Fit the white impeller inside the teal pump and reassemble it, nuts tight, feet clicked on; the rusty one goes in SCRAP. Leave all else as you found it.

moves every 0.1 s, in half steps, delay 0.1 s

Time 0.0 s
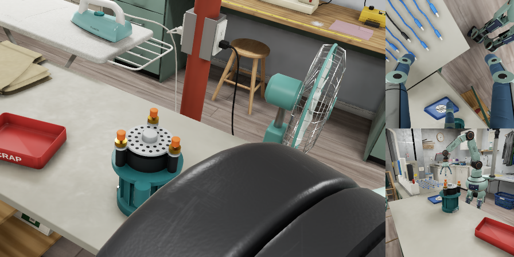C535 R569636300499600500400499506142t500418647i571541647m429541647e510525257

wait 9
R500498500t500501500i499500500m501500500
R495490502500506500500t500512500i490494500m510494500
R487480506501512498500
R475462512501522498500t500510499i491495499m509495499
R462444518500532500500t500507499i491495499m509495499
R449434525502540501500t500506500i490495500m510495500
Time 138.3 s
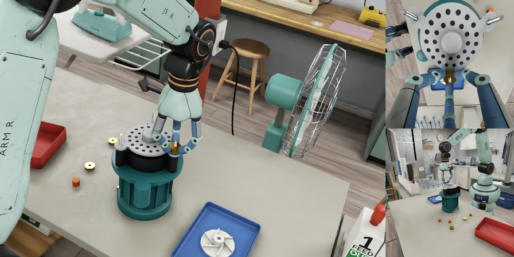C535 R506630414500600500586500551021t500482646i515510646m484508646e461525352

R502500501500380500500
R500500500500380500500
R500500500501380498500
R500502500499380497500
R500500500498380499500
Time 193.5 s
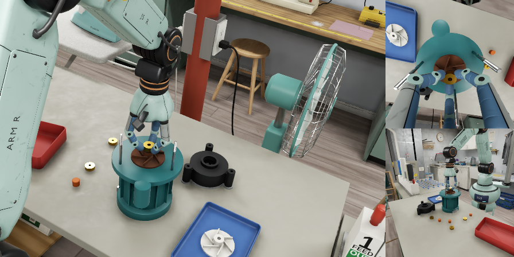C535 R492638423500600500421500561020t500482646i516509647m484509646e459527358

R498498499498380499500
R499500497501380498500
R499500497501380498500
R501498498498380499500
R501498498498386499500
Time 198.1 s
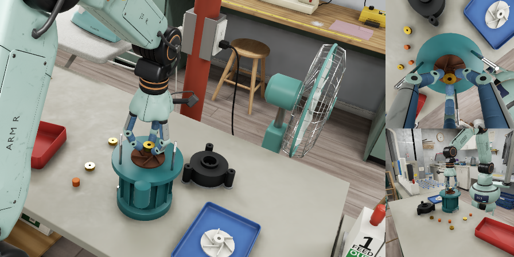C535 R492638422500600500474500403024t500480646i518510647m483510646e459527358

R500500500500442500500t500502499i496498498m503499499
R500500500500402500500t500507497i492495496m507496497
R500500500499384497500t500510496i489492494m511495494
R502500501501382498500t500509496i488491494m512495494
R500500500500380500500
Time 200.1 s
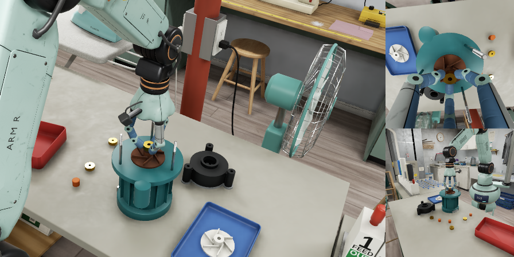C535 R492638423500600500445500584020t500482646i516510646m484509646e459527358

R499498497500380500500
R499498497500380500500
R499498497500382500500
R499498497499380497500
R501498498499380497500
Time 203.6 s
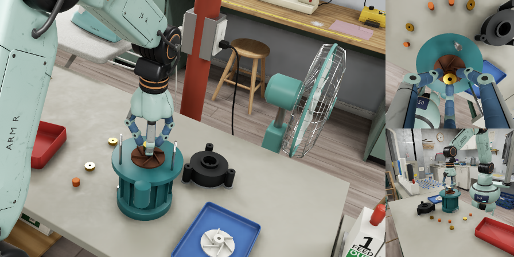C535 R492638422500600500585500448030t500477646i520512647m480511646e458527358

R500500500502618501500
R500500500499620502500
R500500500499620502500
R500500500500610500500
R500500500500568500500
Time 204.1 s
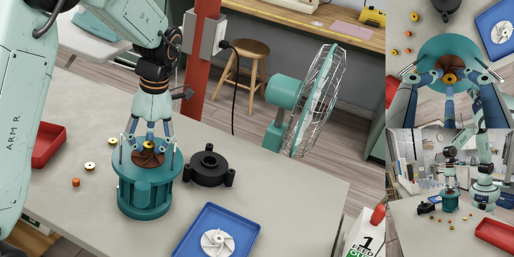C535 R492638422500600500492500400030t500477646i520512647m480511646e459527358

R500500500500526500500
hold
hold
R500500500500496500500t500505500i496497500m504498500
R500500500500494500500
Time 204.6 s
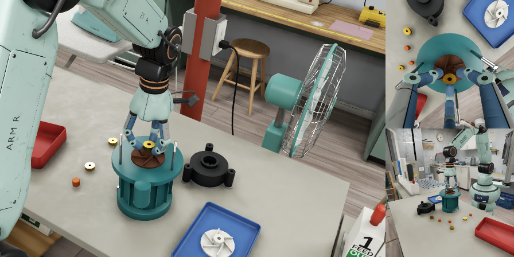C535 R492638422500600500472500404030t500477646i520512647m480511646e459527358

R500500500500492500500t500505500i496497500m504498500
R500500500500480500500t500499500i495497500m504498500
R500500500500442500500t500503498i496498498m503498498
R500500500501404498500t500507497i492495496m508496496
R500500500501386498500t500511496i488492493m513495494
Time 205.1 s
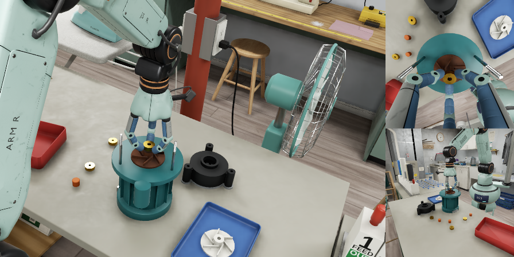C535 R492638422500600500504500400022t500480646i516510647m483508647e459527358

R500500500500380500500t500510496m513495494
R500498500500380500500i489491493
R500498500500380500500
R500498500499380497500m513496494
R500498500499380497500
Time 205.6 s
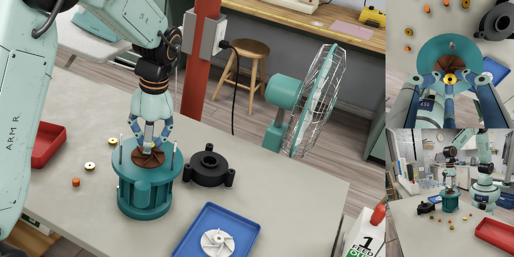C535 R492638422500600500591500459020t500482646i515510647m484508646e458527357

R500498500500382500500
R500498500500380500500
R500498500500380500500
R499498502498380499500
R499498502498380499500i489490493m513496494
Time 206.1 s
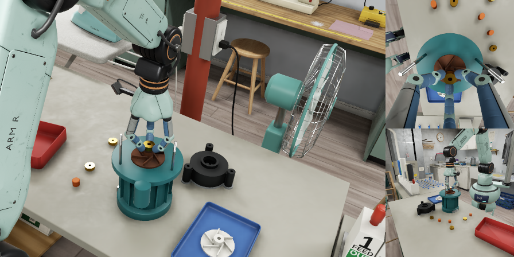C535 R492638422500600500583500555020t500482646i516510647m484508646e458527357

R500498500501380498500
R500498500501380498500
R499498502500380500500
R499498502498380499500
R498498499500382500500
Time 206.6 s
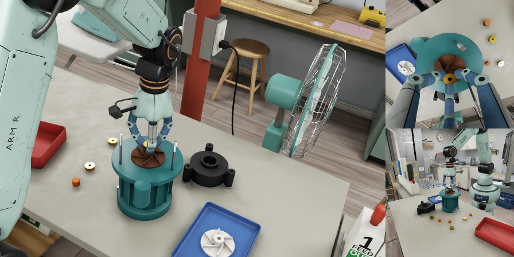C535 R492638423500600500476500597020t500482646i516510646m484508646e459527358

R498498499500380500500
R498498499501380498500i489490493m513497494
R498498499501380498500
R498498499498380499500
R500498500498380499500
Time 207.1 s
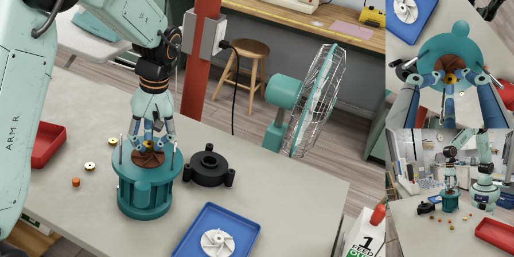C535 R492638423500600500405500531020t500482646i517509647m485509646e458527357

R501498498500380500500
R499496497501380498500
R499498497501388498500
R500498500500430500500i487492493m510496495
R502500501500476500500
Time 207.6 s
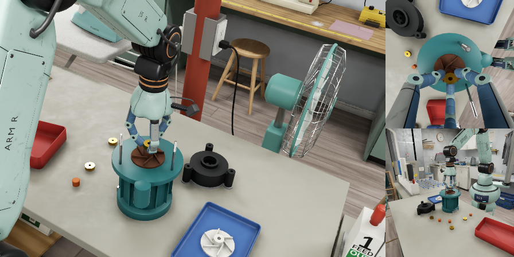C535 R492637422500600500429500430020t500482646i518508647m486510645e458527357

R502500501500496500500
R500500500t500507497i488494494m507496496
R500498500t500505498i490495495m505497498
R500488500i489494495
R500474500
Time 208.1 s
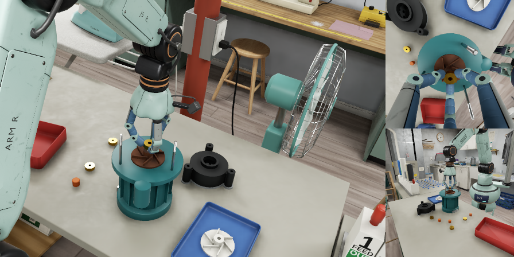C535 R492637423500600500437500422021t500482646i517509647m485509646e458527357

R498450499m507497497
R495430502
R476432526
R454448552500502500500t500507497i489493494m508496496
R434472572t500508497i488492494m510496496
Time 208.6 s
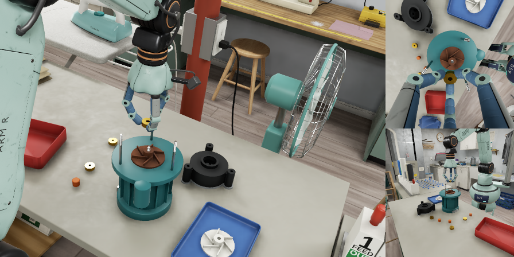C535 R490623425500600501437500422021t500482646i517509647m485509646e456525353

R426492580i486492493m511495495
R425502582t500509496
R425504582
R425516582499502502500
R431536576
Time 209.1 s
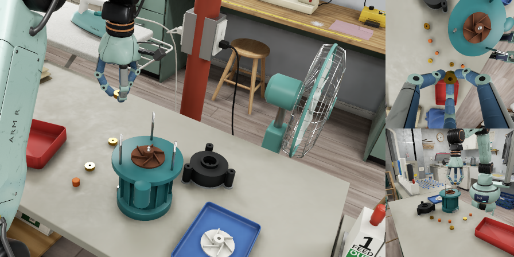C535 R469620448500600500436500423020t500482646i517509646m485509646e453531365

R442564562502502501500
R459586545
R479602524
R492610510
R499612502502502501500
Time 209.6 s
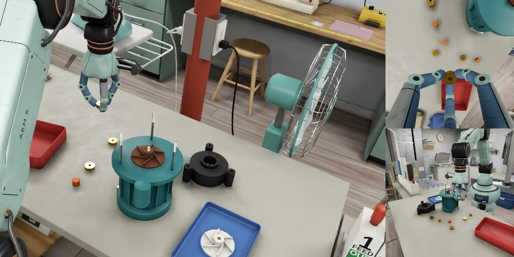C535 R458642461500600499435500424020t500482646i517509646m485509646e450543380

R500612500
R500610500
R500606500
R500592500
R500572500500502500500
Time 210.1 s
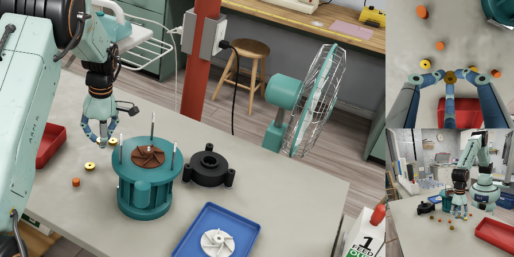C535 R458671461500600500435500424020t500482646i517509646m485509646e451555391

R500544500
R500524500t501506497i488493494m508497496
R501510498t501505498i490494495m506498497
hold
Rm507497497
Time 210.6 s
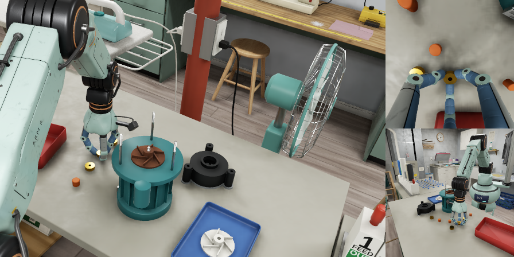C535 R458680461500600500434500425021t500482646i517509646m485509646e451561395

Ri489493495
Rt500505498i492495496m506498498
Rt500502499i497498499m502499499
Rt500499500i501501500m499501500
Rt500497500i503502500m497502500
Rt500497500
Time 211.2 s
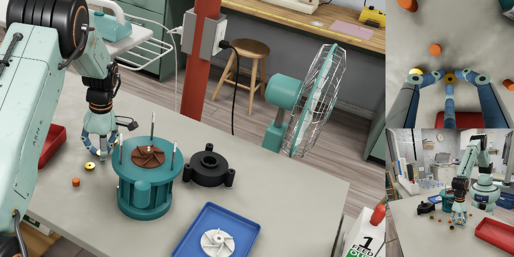C535 R458680461500600500434500425022t500481646i517510646m484509646e451561395

hold
hold
R500498500
R499496502i501500500
R500488500
R500474500t500499500m499501500
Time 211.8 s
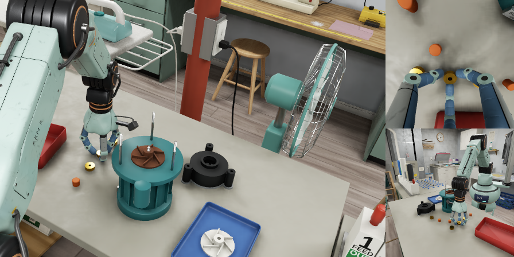C535 R458680461500600500434500425028t500478646i519511646m481511646e451561395

R500448500
R500424500
R500404500
R501396498
R500392500
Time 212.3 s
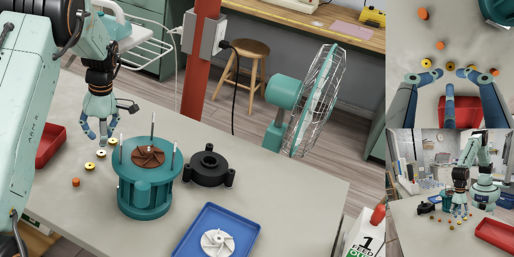C535 R458667461500600500434500425030t500477646i520511646m480512646e450552389

R500394500
R500394500
R503394497500502500500
R513396488500504500500
R524406473500504500500
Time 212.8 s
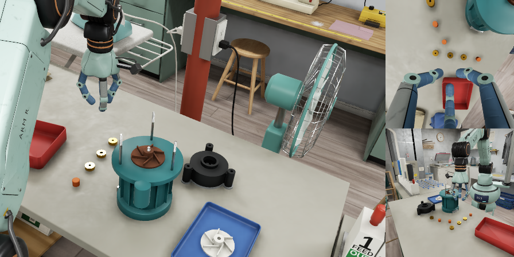C535 R458638461500600500434500425030t500477646i520511646m480512646e450541379

R544438452500504500500
R562470433498504499500
R571490423497504501500
R572498421498504499500
R572500421498504499500
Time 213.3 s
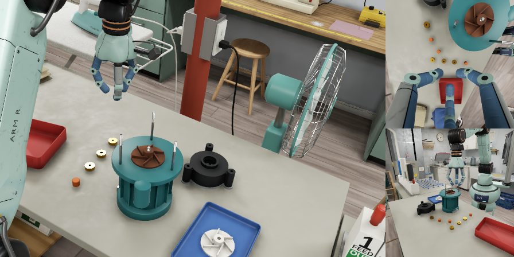C535 R471620446500600500431500428030t500477646i520511646m480512646e453531365

R571500423
R567500428500502500500
R558502436500504500500
R541502455
R526500473
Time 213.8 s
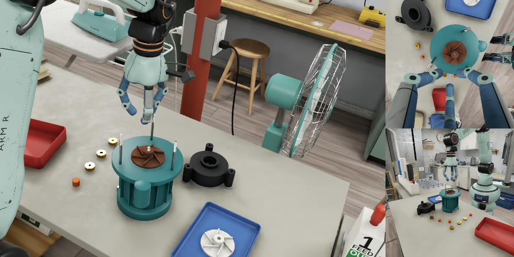C535 R487620428499600501429500430030t500477646i520511646m480512646e455524352

R513500488499500497500
hold
hold
hold
R500514500t500502499i498499499m502499499
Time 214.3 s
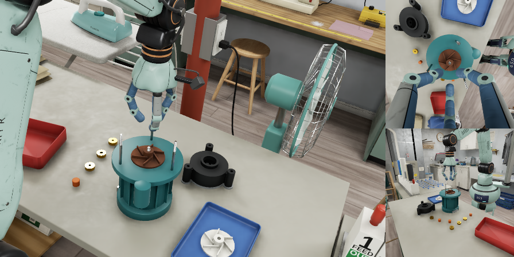C535 R492620422500600500428500431030t500477646i520511646m480512646e455524351

R500528500t500505498i494496497m506496497
R499546502t500501500i498499500m501499500
R497560501t500503499i496498499m504497499
R500566500t500498501i503502502m497502502
R500560500t500498501
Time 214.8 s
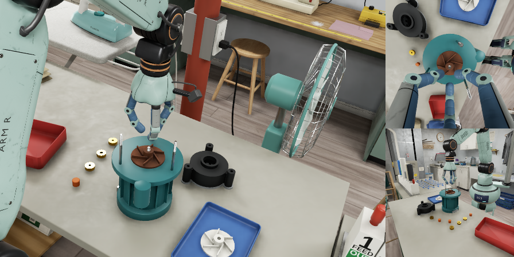C535 R492630422500600500428500431023t500480645i516509645m483510645e457525354

R500546500500500500500
R500534500
R500522500
R500512500
R500506500
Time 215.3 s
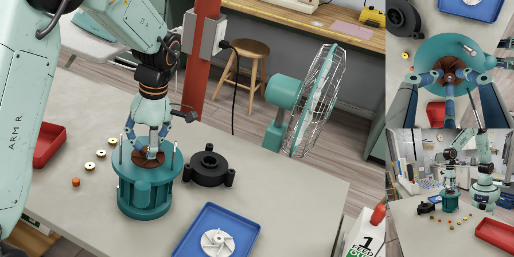C535 R492641423500600500428500431028t500478646i519511646m481511646e459528359

hold
Ri501501501
hold
Rt500504501i497498501m503498501
Rt500504500
Rt500505500i496498500m504498500
Rt500501500i495498500m505498500
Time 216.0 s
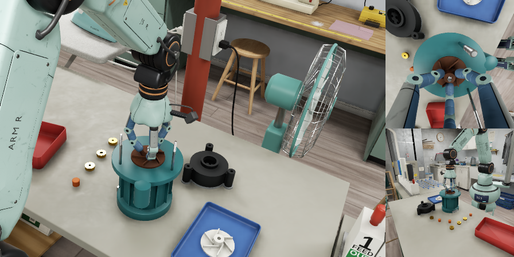C535 R492641422500600500428500431024t500481647i517510647m482510647e459528359

Ri499500500m505498500
Rt500502499m501500499
Rt500509496i490494495m509495495
Rt500516492i481489489m517490489
Rt500520490i476486485m523487485
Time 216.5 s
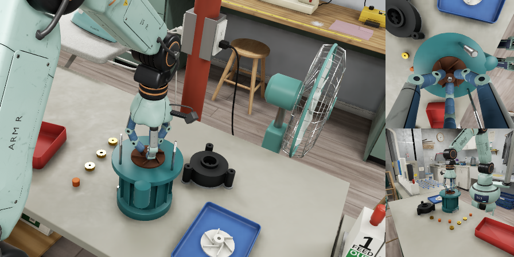C535 R492642423500600500428500431018t500483646i515509646m485508646e459528359

hold
hold
R498502499500516500500
R498502499499536502500
R500500500499556502500
R501498498500574500500
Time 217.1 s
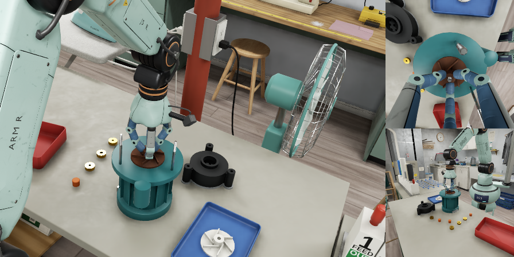C535 R492642423500600500417500444017t500484646i515508646m487509646e459528359

R500496500500588500500
R500494500501598503500m521485486
R500492500501602503500
R500490500500602500500
R500490500500602500500
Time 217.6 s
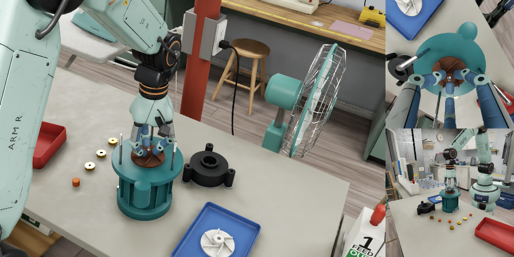C535 R492641422500600500404500527017t500483646i514508646m486508646e459528359

R500490500500602500500
R500492500499602502500
R500492500502602501500
R500488500502602501500
R500488500499602502500
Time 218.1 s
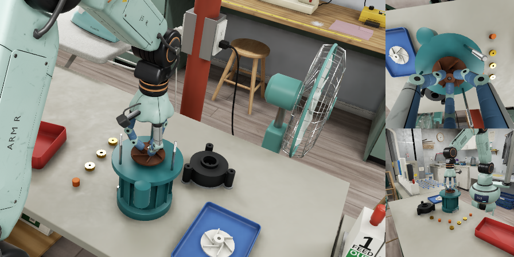C535 R492639422500600500466500594017t500483646i514508646m486508646e459528358

R500490500499602502500
R500492500500602500500
R501492498500602500500
R501492498502602501500
R500492500502602501500
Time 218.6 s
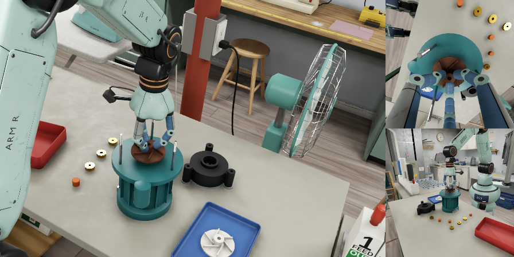C535 R492637422500600500556500583017t500483646i514508646m486508646e458527357

R500492500500604500500
R500492500499602502500
R500492500501602503500
R498490499502602501500i476488485m520485486
R498490499500602500500
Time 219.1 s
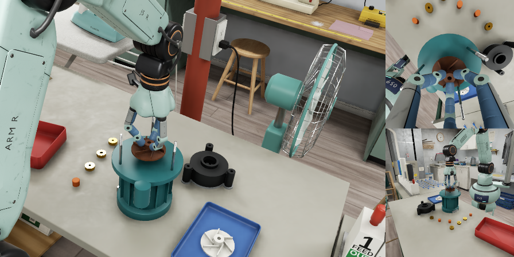C535 R492636423500600500600500501017t500483646i515508646m487508646e458527357

R498488499500600500500
R500488500500602500500
R501486498502602501500
R501486498502602501500
R498486499500604500500
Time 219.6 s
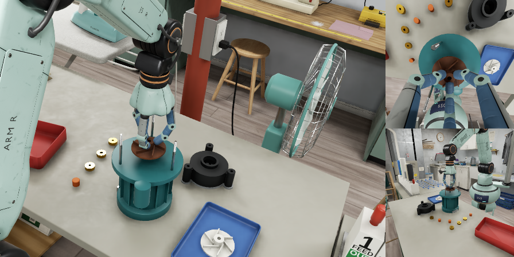C535 R492635422500600500567500426017t500483646i514509646m486508646e458526356

R498486499499594502500
R500492500500560500500
R500500500500522500500i479487486m522486485
R500502500
hold
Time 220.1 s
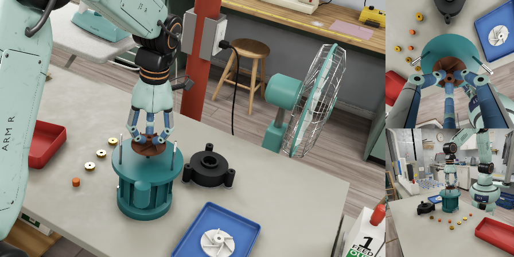C535 R492632423500600500508500400017t500483646i513509646m485507646e457526355

R501498498t500518491i480488487m521487487
R500488500t500516492i482489489m518488489
R500474500500496500500t500514493i484490490m517489490
R498450499500486500500i485491491m516490490
R493432502500472500500t500513494i486491492m515491491
R465440515500456500500t500512494i487491492m514491491
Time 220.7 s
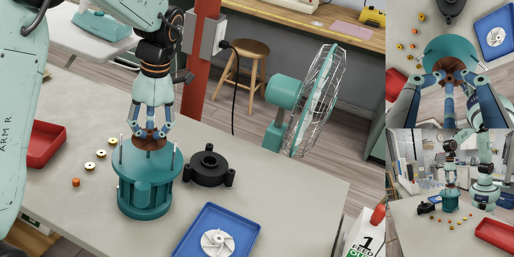C535 R492627422500600500512500401017t500483646i514509646m485507646e456525353

R435462528498446499500m514491492
R415482538500444500500i488492493
R405494543500446500500t500512495m513492493
R403502542500446500500
R403506542499446502500
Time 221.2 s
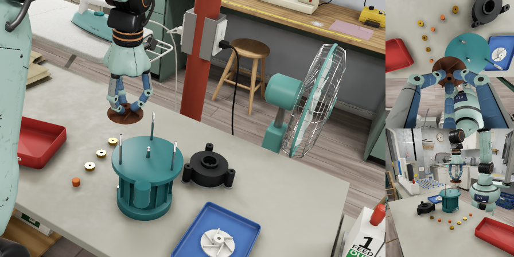C535 R475617430501600500556500417017t500483646i514509646m485508646e451524352

R405514543499446502500
R405522541502444501500
R408532540502444501500
R410540539499446502500
R415550538499446502500
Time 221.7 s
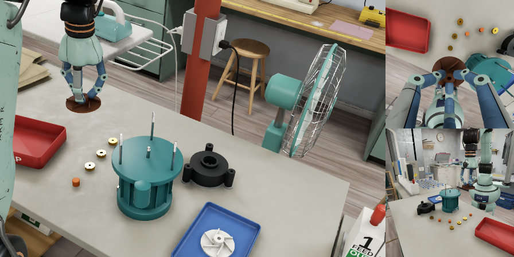C535 R449622442501600500590499456017t500483647i514508646m485508646e446528360

R419556537502446501500
R422560536502446501500
R422564534499446502500t500511494i488492493m512492493
R422564534499448502500
R422564534502448501500
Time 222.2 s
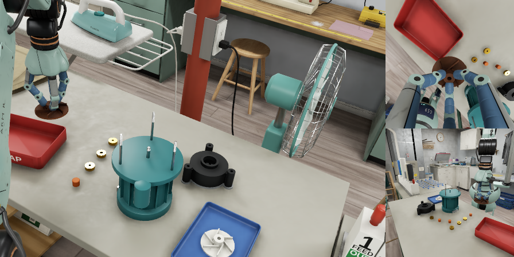C535 R429635451501600500600499500017t500483647i514508646m485508646e438537374

R423562532502448501500t500511495
R426562531502448501500
R430560531502450501500
R442554526502458501500
R465542515499470502500
